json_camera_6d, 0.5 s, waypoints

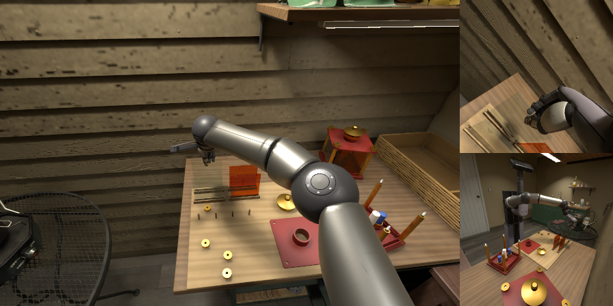R -78 26 678, 1 79 61, -11 -61 79, 0, tips 13 31 104, 18 44 105, 3 43 106, -11 42 102. Base. Camera 594, 0 -79 -61
{"arm": {"position": [-0.078, 0.026, 0.678], "rotation": [-0.994, 0.071, -0.082, -0.108, -0.606, 0.788], "gripper": 0.000, "thumb": [0.013, 0.031, 0.104], "index": [0.018, 0.044, 0.105], "middle": [0.003, 0.043, 0.106], "ring": [-0.011, 0.042, 0.102]}, "base": [0.000, 0.000, 0.000]}

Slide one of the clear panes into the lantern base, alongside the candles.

{"arm": {"position": [-0.027, -0.043, 0.603], "rotation": [-0.995, 0.060, -0.080, -0.100, -0.607, 0.788], "gripper": 0.000, "thumb": [0.013, 0.036, 0.103], "index": [0.018, 0.042, 0.104], "middle": [0.003, 0.041, 0.105], "ring": [-0.010, 0.042, 0.102]}, "base": [0.000, 0.000, 0.000]}
